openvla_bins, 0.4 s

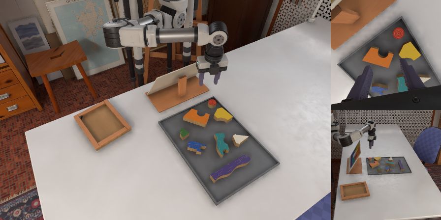R 179 -118 950, 0 63 77, 99 -11 8, 51. Base. Camera 852, -1 -64 -77

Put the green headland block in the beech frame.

92 200 137 127 141 142 119 128 128 128
